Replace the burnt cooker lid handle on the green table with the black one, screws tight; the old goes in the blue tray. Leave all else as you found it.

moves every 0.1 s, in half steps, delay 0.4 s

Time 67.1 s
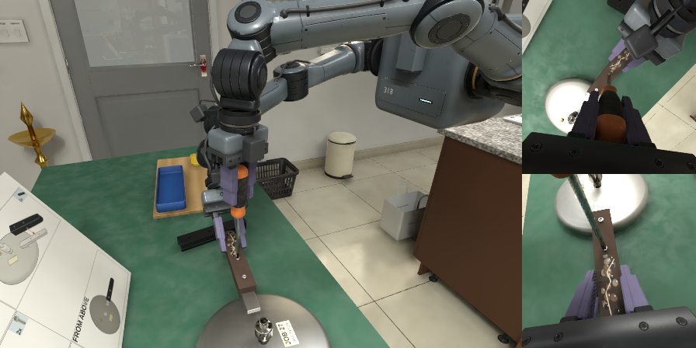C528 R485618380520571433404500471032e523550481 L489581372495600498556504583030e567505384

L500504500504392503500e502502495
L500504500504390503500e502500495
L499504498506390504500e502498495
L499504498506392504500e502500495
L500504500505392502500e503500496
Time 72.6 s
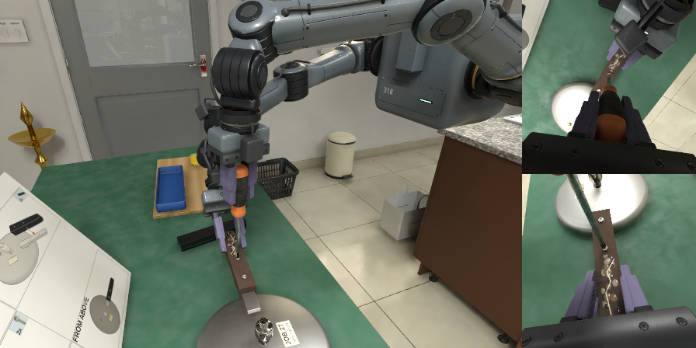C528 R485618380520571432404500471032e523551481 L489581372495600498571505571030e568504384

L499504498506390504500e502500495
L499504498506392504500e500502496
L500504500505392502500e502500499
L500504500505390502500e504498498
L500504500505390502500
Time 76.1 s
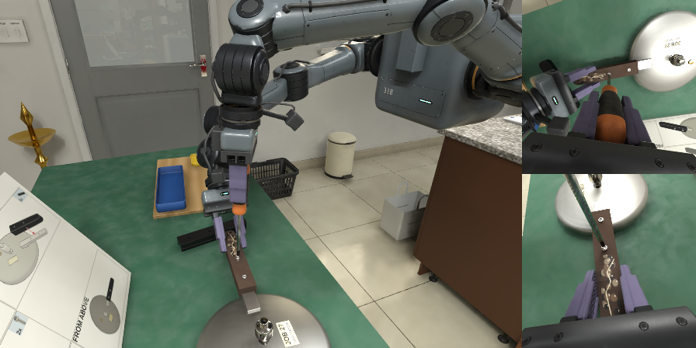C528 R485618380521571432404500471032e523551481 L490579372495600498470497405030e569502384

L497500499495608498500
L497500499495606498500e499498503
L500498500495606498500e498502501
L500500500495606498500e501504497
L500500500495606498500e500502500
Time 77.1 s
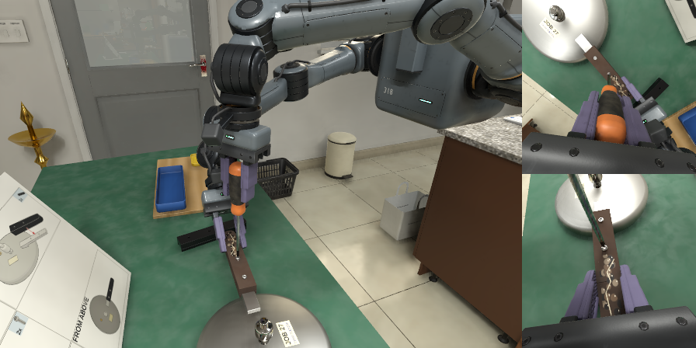C528 R485618380520571432404500471032e523551481 L489579372495600498430498571030e569502384

L498498501495606498500
L500500500496606497500e500498500
L503500501496606497500e500504496
L500502500495598498500e501502497
L500508500497562499500
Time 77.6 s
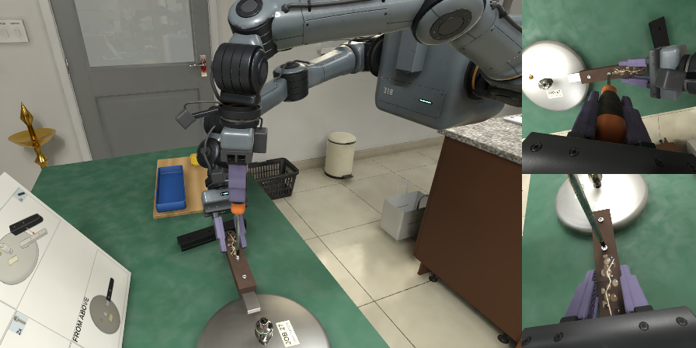C528 R485618380521571432404500471032e523551481 L489579372495600498526503597030e569502385

L500514500500514500500
L500510500503456501500
L498506501505412502500
L498504501505394502500
L500504500505390502500
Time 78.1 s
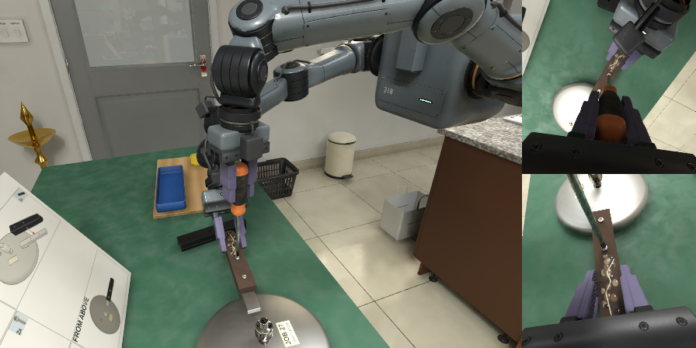C528 R485618380521571432404500471032e523551481 L489581372495600498580505560030e569502384

L499504498506392504500e501508493
L499504498506392504500e504500494
L500504500505390502500e502500499
L500504500505390502500e502498499
L500504500505390502500
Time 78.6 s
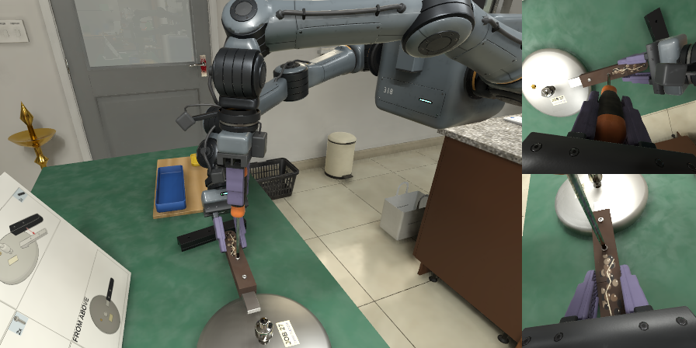C528 R485618380521571433404500471032e523551481 L489581372495600498498502600030e567507383

L500504500505390502500e501502497
L500504500506390504500e502494495
L500504500506390504500e503500492
L500504500505390502500e501502497
L500504500505390502500e501502497
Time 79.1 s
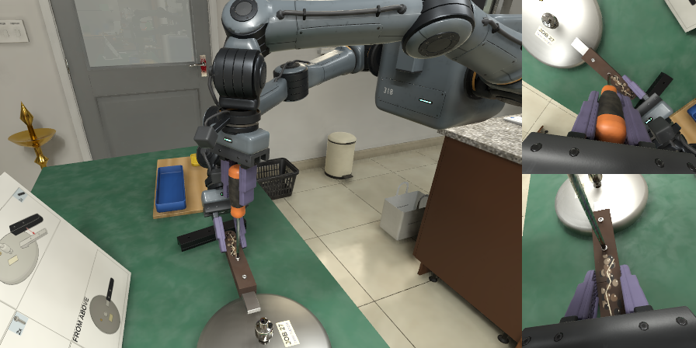C528 R485618380521571433404500471032e523551481 L489581371496600498412497548030e567507384

L500504500505390502500e503500496
L500504500505392502500e504498496
L501504502504392503500e502502495
L501504502504390503500e504502494
L500504500506390504500e503502492
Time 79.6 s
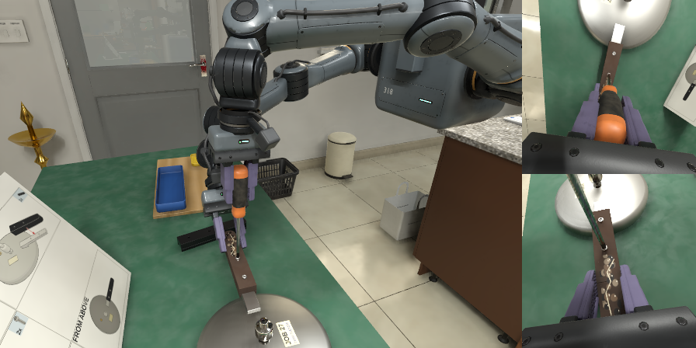C528 R485618380521571433404500471032e523551481 L489581371496600499415496448030e567507383

L500504500506390504500e502502495
L500504500505390502500e502498499
L500504500505390502500e501502497
L500504500505392502500e500508496
L500504500505398502500
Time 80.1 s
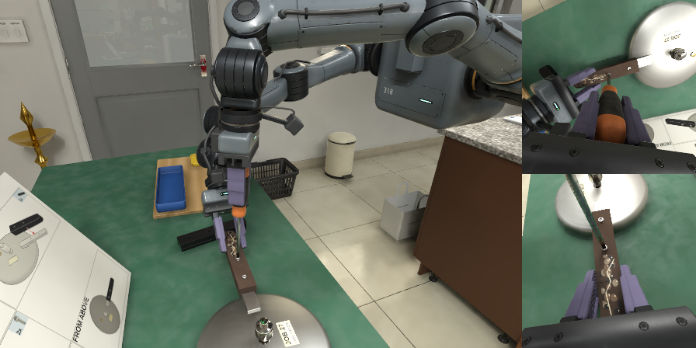C528 R485618380521571433404500471032e523551481 L490581372495600498502498400030e567507382

L500504500503436501500
hold
L500504500501496502500
hold
hold
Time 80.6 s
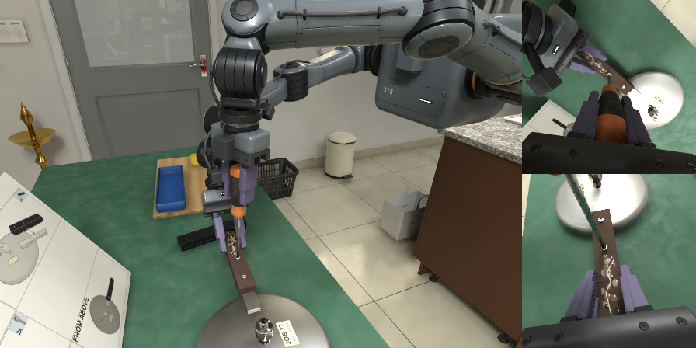C528 R485618380521571433404500471032e523551481 L490581372495600498579502439030e566509383

L500496500500506500500
L500488500500520500500
L500488500497554499500
L500496500495588498500e507476505
L502500499495604498500
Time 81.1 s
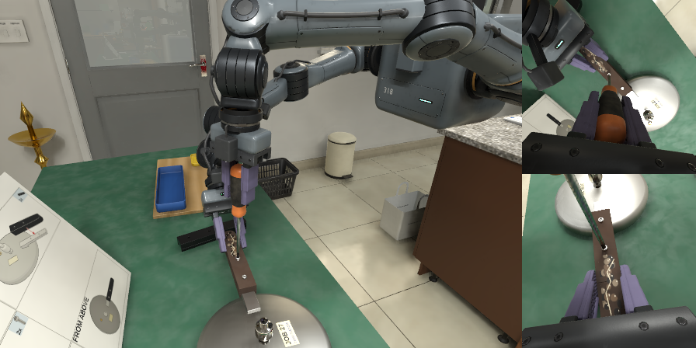C528 R485618380521571433404500471032e523551481 L490581372495600498579503439030e567509382

L501498497495606498500
L499498498495606498500
L500500500495606498500e504490503
L499500498495606498500e500500500
L499500498495606498500
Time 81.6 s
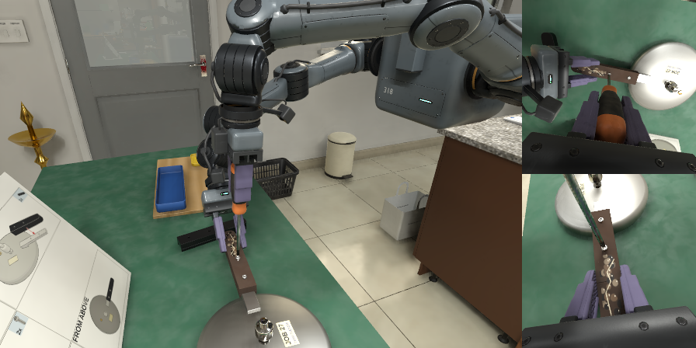C528 R485618380521571432404500471032e523551481 L490579372495600498511499401030e569503383

L500500500495606498500e501498502
L500498500495606498500e498504501
L497498499495606498500e498504501
L498500501495606498500e498502501
L498502501495606498500e498502501
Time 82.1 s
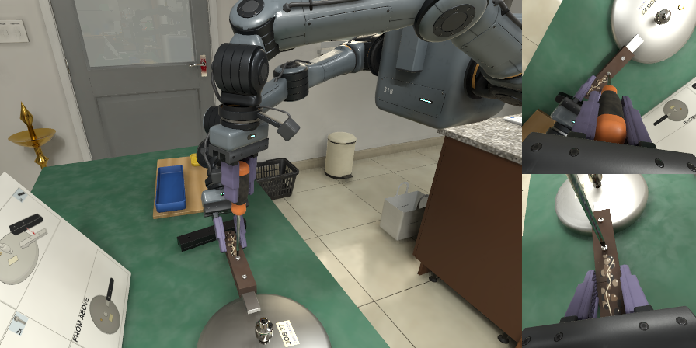C528 R485618380521571432404500471032e523551481 L490579372495600498420495440030e569502384

L500500500495608498500e500502500
L500498500495606498500e500502500
L498498501495606498500
L498500501495608498500e501496502
L500500500495606498500e499502498
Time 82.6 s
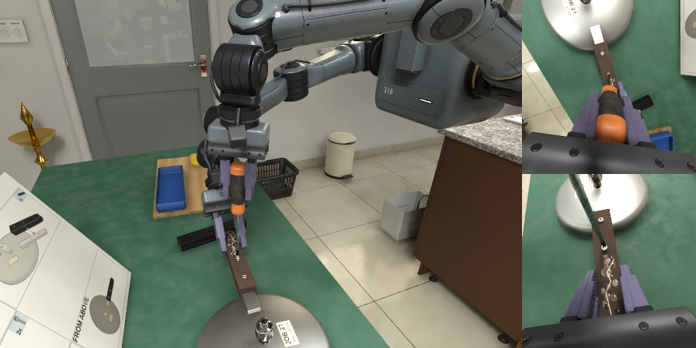C528 R485618380521571432404500471032e523551481 L489579372495600498408496538030e569502384

L500500500495604498500e501502497
L501500502495606498500e499502498
L501500502496608497500e498502501
L500498500496606497500e500500500
L500498500495606498500e502500499
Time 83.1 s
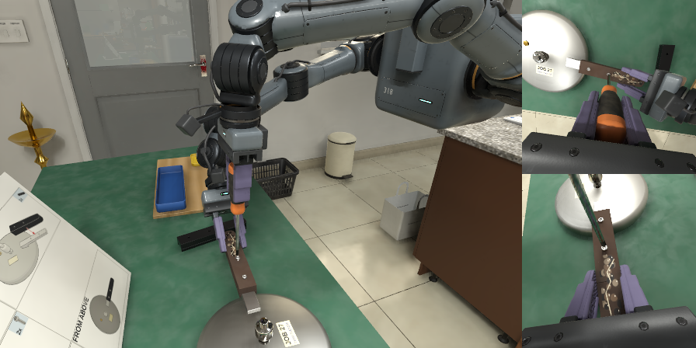C528 R485618380521571432404500471032e523551481 L489579372495600498484501599030e569502384

L502502499495600498500
L500508500497560499500e500504496
L500512500500512500500e496516491
L499510498503456501500
L498506501505414502500
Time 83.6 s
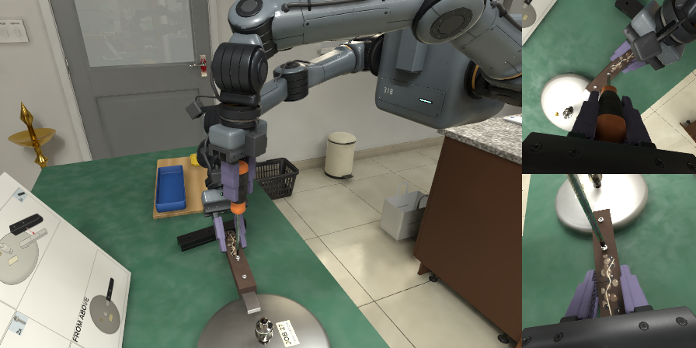C528 R485618380521571432404500471032e523551481 L489580372495600498575505566030e569501385

L498504501505396502500
L500504500505392502500e498512496
L500504500506390504500e502502495
L500504500506390504500e502500495
L500504500505390502500e499504498
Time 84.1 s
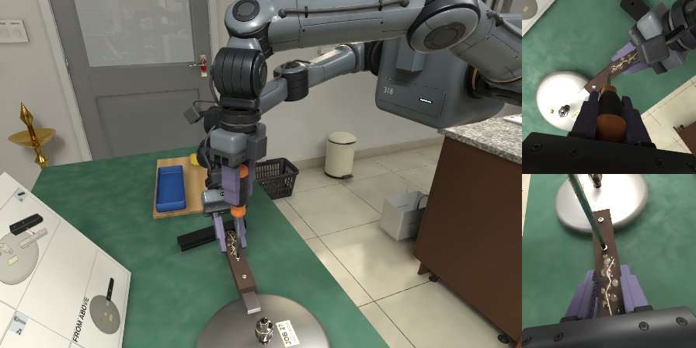C528 R485618380521571432404500471032e523550481 L489581372496600498538504592030e567507384

L500504500505390502500e499504498
L500504500505390502500e502500499
L499504498506392504500e504500494
L500504500505392502500e503502496
L500504500505390502500e501500497
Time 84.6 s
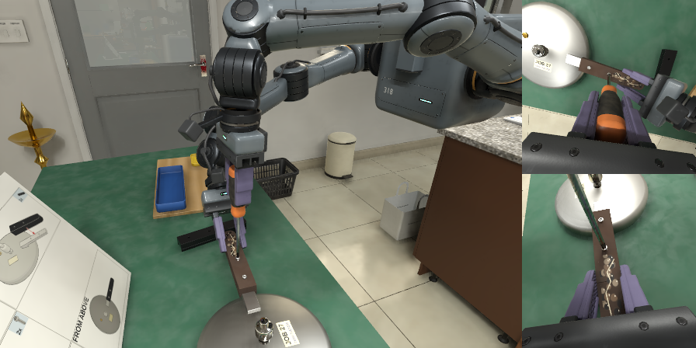C528 R485618380521571432404500471032e523551481 L489581372495600498439499579030e567507383

L500504500505390502500e503500496
L500504500505392502500e504500496
L500504500505390502500
L500504500505390502500e504504494
L500504500505390502500e506496495
